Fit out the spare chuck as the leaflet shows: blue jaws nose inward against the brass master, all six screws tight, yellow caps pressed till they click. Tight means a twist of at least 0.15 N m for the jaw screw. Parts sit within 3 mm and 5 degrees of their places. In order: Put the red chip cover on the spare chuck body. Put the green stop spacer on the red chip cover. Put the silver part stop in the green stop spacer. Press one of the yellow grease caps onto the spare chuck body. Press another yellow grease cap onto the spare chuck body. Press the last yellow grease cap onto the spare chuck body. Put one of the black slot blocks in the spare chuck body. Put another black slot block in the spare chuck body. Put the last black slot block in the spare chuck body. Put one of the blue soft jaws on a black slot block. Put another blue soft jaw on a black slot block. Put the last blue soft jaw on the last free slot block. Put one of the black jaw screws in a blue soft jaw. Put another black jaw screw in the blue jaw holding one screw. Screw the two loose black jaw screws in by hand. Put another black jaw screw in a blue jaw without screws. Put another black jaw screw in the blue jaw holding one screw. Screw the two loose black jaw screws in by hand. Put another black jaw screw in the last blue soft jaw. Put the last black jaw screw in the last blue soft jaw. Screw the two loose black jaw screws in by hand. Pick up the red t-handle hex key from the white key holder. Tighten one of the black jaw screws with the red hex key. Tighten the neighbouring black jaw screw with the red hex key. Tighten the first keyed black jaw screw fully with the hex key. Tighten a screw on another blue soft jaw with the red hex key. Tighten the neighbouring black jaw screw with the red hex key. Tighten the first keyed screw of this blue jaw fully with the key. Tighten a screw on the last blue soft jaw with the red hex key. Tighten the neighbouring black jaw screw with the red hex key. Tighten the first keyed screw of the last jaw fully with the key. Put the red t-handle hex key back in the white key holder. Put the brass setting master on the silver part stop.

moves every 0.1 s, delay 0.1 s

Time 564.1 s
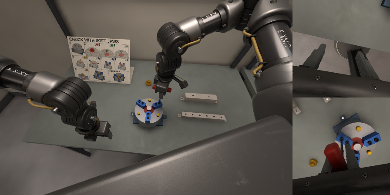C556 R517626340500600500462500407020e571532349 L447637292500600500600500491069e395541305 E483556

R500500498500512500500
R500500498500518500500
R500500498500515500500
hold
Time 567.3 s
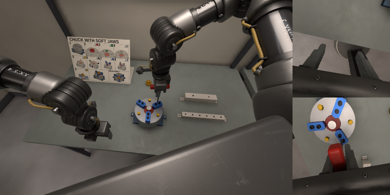C556 R511622340500600500474500597017e563522348 L447638292500600500600500491069e395542305 E483556

R496499500500448500500e494494498
R497499500500459500500
R498499500500472500500
R499500499500485500500
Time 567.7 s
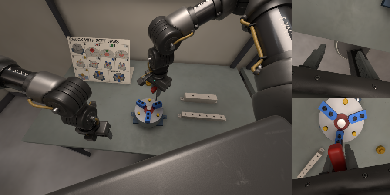C556 R509621340500600500419500559017e561520347 L447637292500600500600500491069e395541305 E483556

R500500500
R501500500500499500500
hold
hold
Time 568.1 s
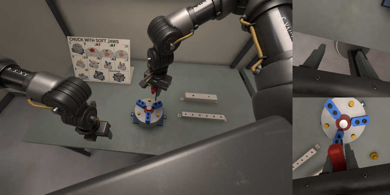C556 R509621340500600500414500551017e561520347 L447637292500600500600500491069e395541305 E483556

R500505495501502500500
R501511491501504500500
R501512493500503500500
R500508497500505500500
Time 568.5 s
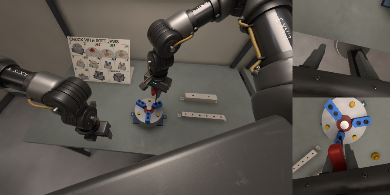C556 R509624337500600501416499554017e560523348 L447637292500600500600500491069e395541305 E483556

R499504500500524500500
R498501502500545500500
R498500503500556501500e501503501
R498500503500554501500
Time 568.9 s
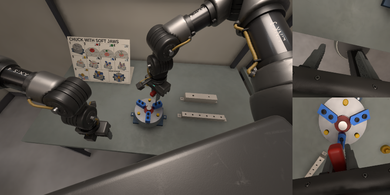C556 R509626338500600501448500585017e560525349 L447638292500600500600500491069e395541305 E483556

R499500502500533501500
R499500501500513501500
hold
hold
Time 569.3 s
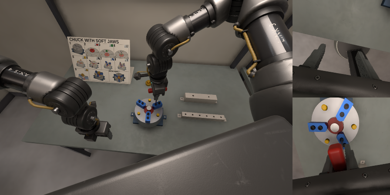C556 R509626338500600500486500599017e560526349 L447638292500600500600500491069e395542305 E483556

R500500501500523500500
R500500502500542500500
R500499502500533501500e500500499
hold
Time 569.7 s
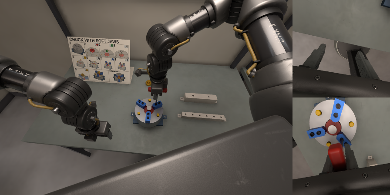C556 R509626339500600500522500597017e561527349 L447638292500600500600500491069e395542305 E483556

hold
R499499500501500500500
hold
hold
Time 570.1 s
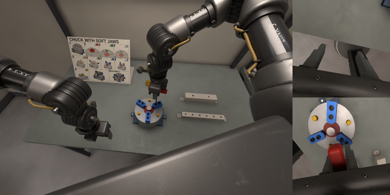C556 R509626339500600501527499596017e560526349 L447638292500600500600500491069e395542305 E483556

R501500501500523501500
R501500502500543501500
R501500502500533501500
hold
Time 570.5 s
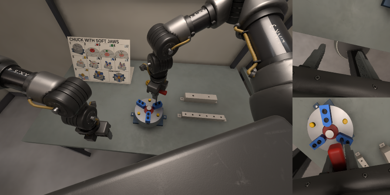C556 R509626340500600501561500580017e562528349 L447638292500600500600500491069e395542305 E483556

hold
hold
R501500501500523500500
R502500502500543500500
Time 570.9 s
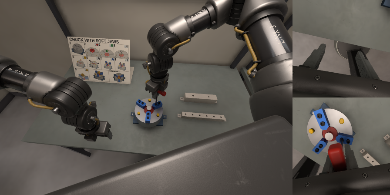C556 R509626340500600501566500575017e562528350 L447638292500600500600500491069e395542306 E483556

R502499501500534500500
Re499497499
hold
hold
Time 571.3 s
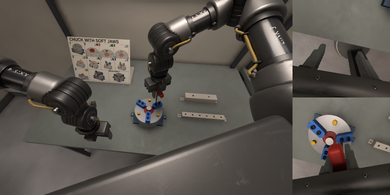C556 R510626340500600500590500544017e562528349 L447638292500600500600500491069e395542305 E483556

R500499500500500500500
R500499500500504500500
R502499500500524500500
R503499500500541501500
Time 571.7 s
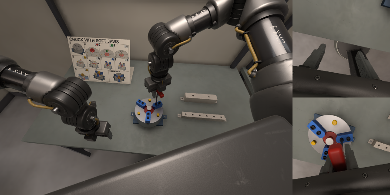C556 R510626340500600500592500539017e563528350 L447638292500600500600500491069e395541305 E483556

R502499500500531500500
R501500500500513500500
hold
hold
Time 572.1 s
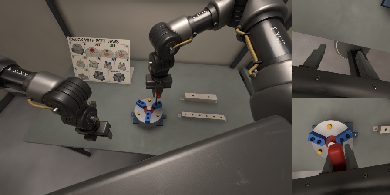C556 R511626340500600500600500504017e564530350 L447638292500600500600500491069e395541305 E483556

hold
R501500499500524500500
R502500499500543500500e501501500
R502500499500533500500
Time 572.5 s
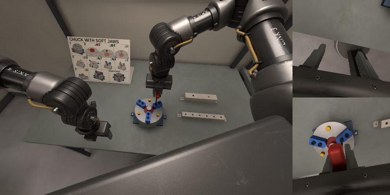C556 R511626340500600501596500474017e565530350 L447638292500600500600500491069e395542305 E483556

R501500500500514500500
hold
hold
R501500499500524500500
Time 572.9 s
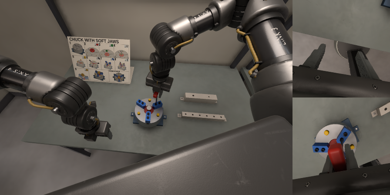C556 R511626340500600501593500463017e565530350 L447638292500600500600500491069e395541305 E483556

R502500498500544500500
R502500498500535500500
hold
hold
